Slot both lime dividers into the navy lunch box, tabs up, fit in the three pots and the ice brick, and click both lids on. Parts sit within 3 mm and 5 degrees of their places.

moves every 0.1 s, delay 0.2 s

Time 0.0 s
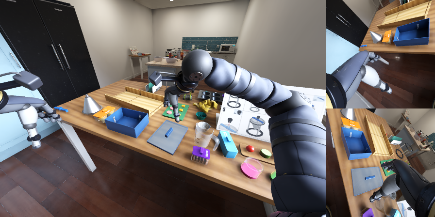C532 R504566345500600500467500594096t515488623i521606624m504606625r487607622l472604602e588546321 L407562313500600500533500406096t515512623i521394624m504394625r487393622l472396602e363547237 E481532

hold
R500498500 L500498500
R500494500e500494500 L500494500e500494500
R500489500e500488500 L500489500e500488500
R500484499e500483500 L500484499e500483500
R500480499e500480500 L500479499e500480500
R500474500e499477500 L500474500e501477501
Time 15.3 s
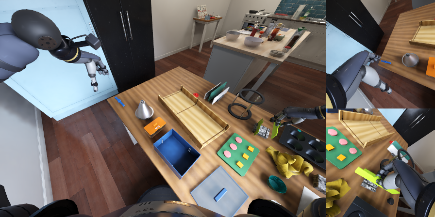C549 R656628332500600500425500566000t515541624i524555625m506555625r490541557l479541552e631565258 L429572349500600500500500400096t515512623i521394624m504394625r487393622l472396602e368549277 E500549

R493445501500503500500 L487520513
R491445501500503500500 L492512507
R488446501499502501500
R485447501499503501500
R481449502500503500500
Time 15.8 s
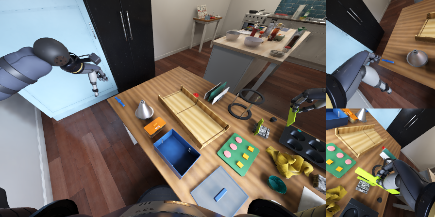C549 R653598333501600500428500569000t515541624i524554625m506555625r490543556l478542551e632558252 L420585357500600500500500400096t515512623i521394624m504394625r487393622l472396602e366555274 E500549

R475451502500503500500 L500500500
R469454503500503500500
R462461504500504500500
R455470504500504500500e500491496 Le501500500
R450480504500503501500
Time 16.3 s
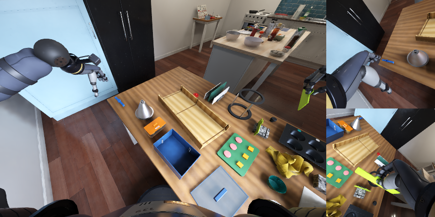C549 R641571334500600500432500573000t515541624i524554625m506555625r490543556l478542551e632554252 L420585357500600500500500400096t515512623i521394624m504394625r487393622l472396602e366555274 E500549

R447489504500503501500
R446497504500504500500 L500500500
R445500505500504500500
R445500505500504501500
R445500505500504501500
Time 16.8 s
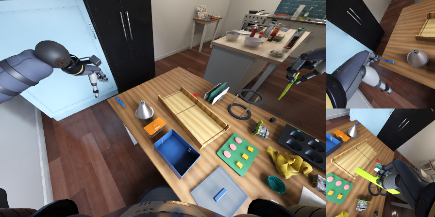C549 R615563336501600500437501578000t515541624i524554625m506555625r490543556l478542551e633553251 L420586357500600500500500400096t515512623i521394624m504394625r487393622l472396602e366556274 E500549

R444500505500504501500e496496513
R444500504500504501500e495493516 Le499496498
R445499504500504501500
R445500505500505500500
R445500505500505500500
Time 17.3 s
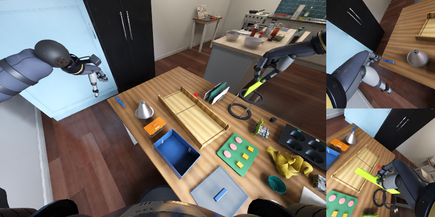C549 R585562338500600500443501582000t515541624i524554625m506555625r490543556l478542551e631551257 L420586357500600500500500400096t515512623i521394624m504394625r487393622l472396602e366555274 E500549

R445500505500504500500
R445500505501504501500e483489532
R444500504501504501500
R445499504500504500500
R445499504500504500500
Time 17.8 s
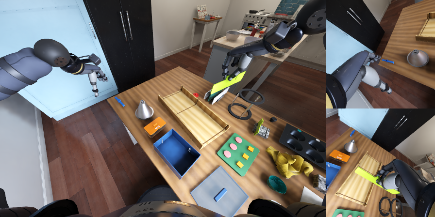C549 R555562341500600500450500586000t515541624i524554625m506555625r490543556l478542551e624546273 L420586357500600500500500400096t515512623i521394624m504394625r487393622l472396602e366554274 E500549

R445500505500504500500
R444501504500504500500e464484534
R444500504500504501500
R445500504501504501500
R446504504501504500500
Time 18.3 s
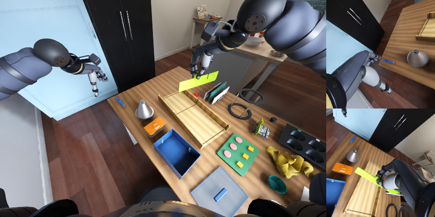C549 R525562343501600499456501590000t515541624i524554625m506555625r490543556l478542551e607539293 L420585357500600500500500400096t515512623i521394624m504394625r487393622l472396602e366554274 E500549

R447511504500503500500
R450519504500503500500e458497521
R455529504500503500500e462503518
R462537503501503501500e468510515
R470544502500503501500
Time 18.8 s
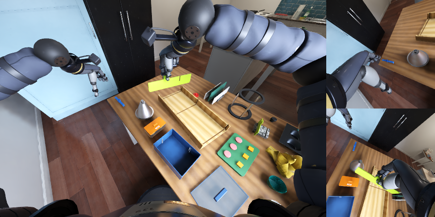C549 R497567346501600499462501593000t515541624i524554625m506555625r490543556l478542551e584535308 L420585357500600500500500400096t515512623i521394624m504394625r487393622l472396602e366554274 E500549

R477549502500503500500
R482552501500503500500
R487553501501502501500
R491554500501502500500e490527505
R494553500500502500500e490526504
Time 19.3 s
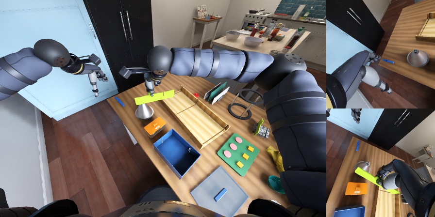C549 R481591347500600499468501595000t515541624i524554625m506555625r490543556l478542551e570544315 L420586357500600500500500400096t515512623i521394624m504394625r487393622l472396602e366554274 E500549

R497550500500502500500e493526502 Le500500500
R499542499e495522501
R500531499t502513495m500493496 Le500503500
R500516501
R500506500
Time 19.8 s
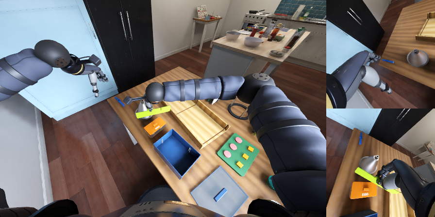C549 R477617347500600499471501596000t515541624i524554625m506555625r490543556l478542551e565558317 L420585357500600500500500400096t515512623i521394624m504394625r487393622l472396602e366554274 E500549

hold
hold
hold
B500500498
B501500493
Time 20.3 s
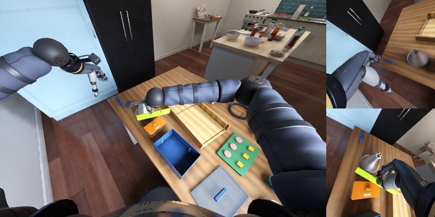C549 R477622347500600500471500596000t515541624i524554625m506554625r490543556l478542551e565560316 L420585357500600500500500400096t515512623i521394624m504394625r487393622l472396602e366553274 E500549

B502500485
B503500476
L502500501 B504500468
B505500461
R502500500 L502500501 B505500455
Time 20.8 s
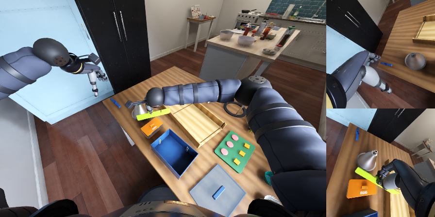C549 R478622347500600500471500596000t515541624i524554625m506554625r490543556l478542551e564560317 L420585357500600500500500400096t515512623i521394624m504394625r487393622l472396602e366553272 E500549

B506500448
B507500441
R501500500 L501499500 B508499436
B508499431
R501500500500501500500 B508499427
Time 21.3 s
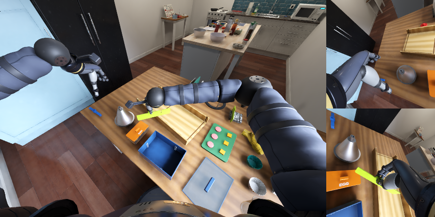C549 R478622347500600500471500596000t515541624i524554625m506554625r490543556l478542551e563560318 L420585357500600500500500400096t515512623i521394624m504394625r487393622l472396602e365553271 E500549

R501500500 B509499423
L501499499 B510499420
B510499418
R501500500 B510499417
L501500500 B510499416
